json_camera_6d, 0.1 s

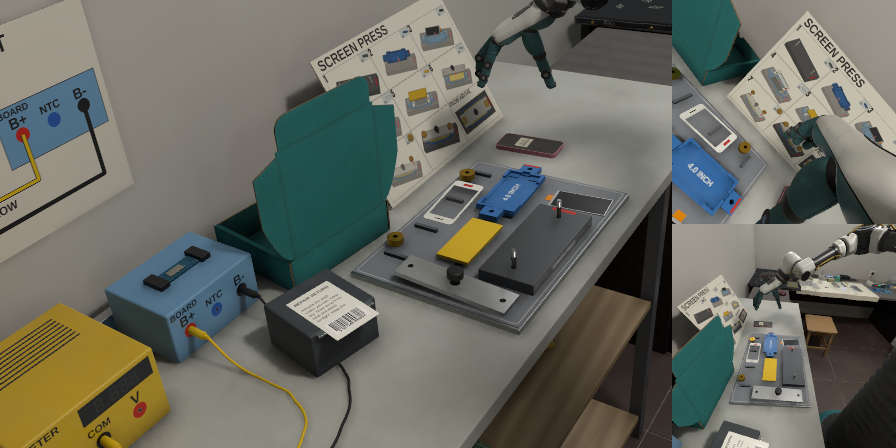R 310 -247 1395, 14 84 53, -91 -10 41, 96, tips 15 -12 123, 21 106 124, 4 106 125, -13 107 122, -28 104 102. Base. Camera 771, -12 -84 -53
{"arm": {"position": [0.310, -0.247, 1.395], "rotation": [-0.398, 0.538, -0.744, -0.907, -0.105, 0.409], "gripper": 0.096, "thumb": [0.015, -0.012, 0.123], "index": [0.021, 0.106, 0.124], "middle": [0.004, 0.106, 0.125], "ring": [-0.013, 0.107, 0.122], "little": [-0.028, 0.104, 0.102]}, "base": [0.000, 0.000, 0.000]}

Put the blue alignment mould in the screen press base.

{"arm": {"position": [0.323, -0.227, 1.403], "rotation": [-0.429, 0.533, -0.729, -0.892, -0.123, 0.435], "gripper": 0.096, "thumb": [0.015, -0.012, 0.123], "index": [0.021, 0.106, 0.124], "middle": [0.004, 0.106, 0.125], "ring": [-0.013, 0.107, 0.122], "little": [-0.028, 0.104, 0.102]}, "base": [0.000, 0.000, 0.000]}
